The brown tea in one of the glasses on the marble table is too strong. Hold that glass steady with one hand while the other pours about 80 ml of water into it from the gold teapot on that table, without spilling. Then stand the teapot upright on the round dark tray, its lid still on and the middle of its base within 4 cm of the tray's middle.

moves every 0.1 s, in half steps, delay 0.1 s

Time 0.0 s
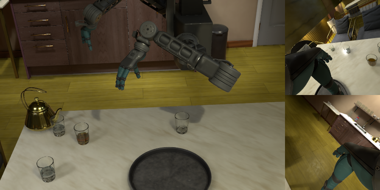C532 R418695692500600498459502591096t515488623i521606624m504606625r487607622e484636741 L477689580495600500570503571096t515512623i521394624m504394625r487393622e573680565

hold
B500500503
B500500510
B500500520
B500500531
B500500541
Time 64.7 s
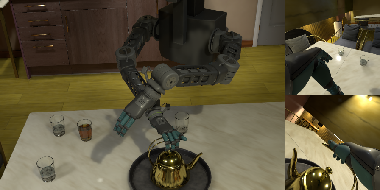C532 R516741531513588455537454420000t565596580i523580605m505584611r487578605e470700655 L477698520466590527562500578096t515512623i521394624m504394625r487393622e575680581

R500460500
R500452502
R498450504
R493448511e478464505
R488442522
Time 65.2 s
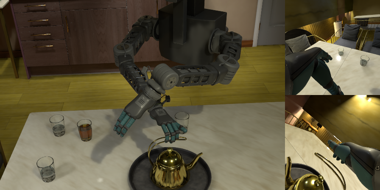C532 R516730531513588455537454420000t565596580i523580605m505584611r487578605e468695655 L477698520466590527562500578096t515512623i521394624m504394625r487393622e575680581

R485438530
R484442534
R487452530
R490466519
R495480511
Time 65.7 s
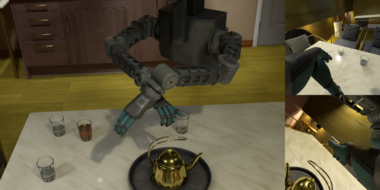C532 R513716539512588455537454420000t565596580i523580605m505584611r487578605e457686660 L477698520466590527562500578096t515512623i521394624m504394625r487393622e576680581

hold
hold
hold
hold
hold
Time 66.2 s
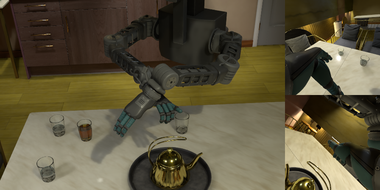C532 R512714540512588455537454420000t565596580i523580605m505584611r487578605e456685661 L477698520466590527562500578096t515512623i521394624m504394625r487393622e576680581

R500502502
hold
hold
hold
hold
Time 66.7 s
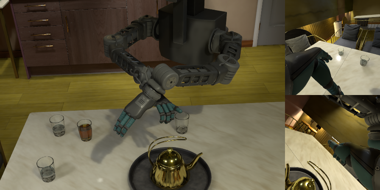C532 R512715540513588455537454420000t565596580i523580605m505584611r487578605e456685661 L477698520466590527562500578096t515512623i521394624m504394625r487393622e576680581

hold
hold
hold
hold
hold
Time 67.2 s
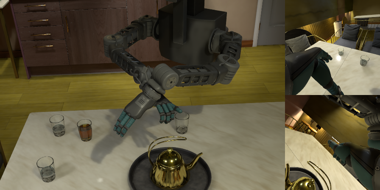C532 R512715540513588455537454420000t565596580i523580605m505584611r487578605e456685661 L477698520466590527562500578096t515512623i521394624m504394625r487393622e576680581

hold
hold
hold
hold
hold
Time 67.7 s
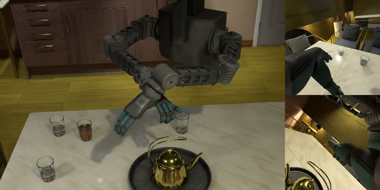C532 R512715540513588455537454420000t565596580i523580605m505584611r487578605e456685661 L477698520466590527562500578096t515512623i521394624m504394625r487393622e576680581

hold
hold
hold
hold
hold
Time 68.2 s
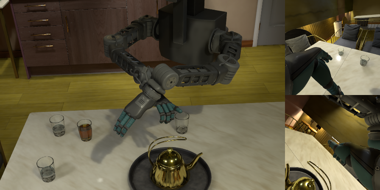C532 R512715540513588455537454420000t565596580i523580605m505584611r487578605e456685661 L477698520466590527562500578096t515512623i521394624m504394625r487393622e576680581

hold
hold
hold
hold
hold
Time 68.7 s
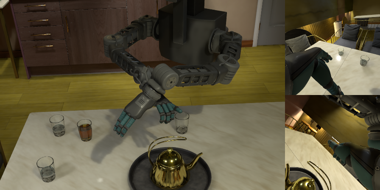C532 R512715540513588455537454420000t565596580i523580605m505584611r487578605e456685661 L477698520466590527562500578096t515512623i521394624m504394625r487393622e576680581

hold
hold
hold
hold
hold
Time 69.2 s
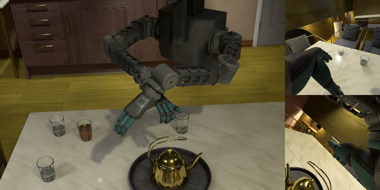C532 R512715540513588455537454420000t565596580i523580605m505584611r487578605e456685661 L477698520466590527562500578096t515512623i521394624m504394625r487393622e576680581

hold
hold
hold
hold
hold
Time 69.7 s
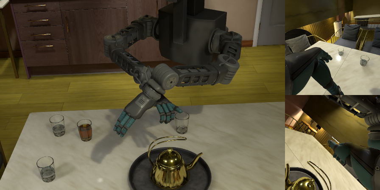C532 R512715540513588455537454420000t565596580i523580605m505584611r487578605e456685661 L477698520466590527562500578096t515512623i521394624m504394625r487393622e576680581

hold
hold
hold
hold
hold
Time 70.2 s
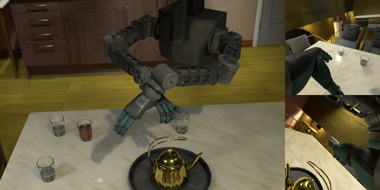C532 R512715540513588455537454420000t565596580i523580605m505584611r487578605e456685661 L477698520466590527562500578096t515512623i521394624m504394625r487393622e576680581

hold
hold
hold
hold
hold
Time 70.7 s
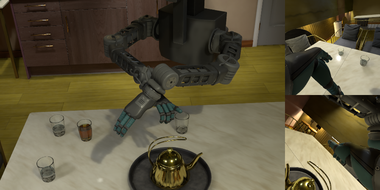C532 R512715540513588455537454420000t565596580i523580605m505584611r487578605e456685661 L477698520466590527562500578096t515512623i521394624m504394625r487393622e576680581

hold
hold
hold
hold
hold
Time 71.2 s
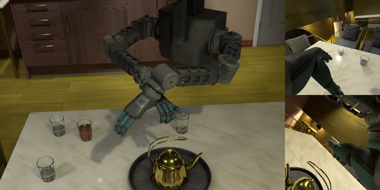C532 R512715540513588455537454420000t565596580i523580605m505584611r487578605e456685661 L477698520466590527562500578096t515512623i521394624m504394625r487393622e576680581

hold
hold
hold
hold
hold
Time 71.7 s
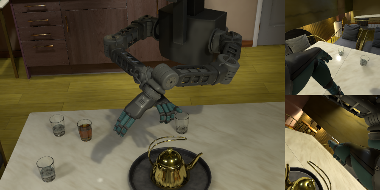C532 R512715540513588455537454420000t565596580i523580605m505584611r487578605e456685661 L477698520466590527562500578096t515512623i521394624m504394625r487393622e576680581

hold
hold
hold
hold
hold
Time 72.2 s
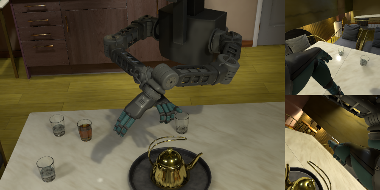C532 R512715540513588455537454420000t565596580i523580605m505584611r487578605e456685661 L477698520466590527562500578096t515512623i521394624m504394625r487393622e576680581

done
